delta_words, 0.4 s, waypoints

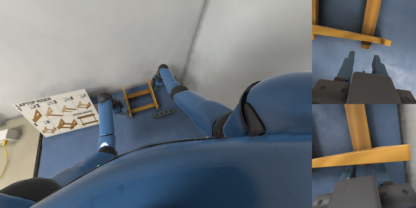R -23 808 578, -35 93 -12, -32 0 95, 42. L -256 777 345, 21 98 7, 32 0 -95, 42. Base. Camera 851, 0 89 46, 100 0 0

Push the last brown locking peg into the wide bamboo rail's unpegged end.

R right 45 up 56 away 15 L right 0 B500500500
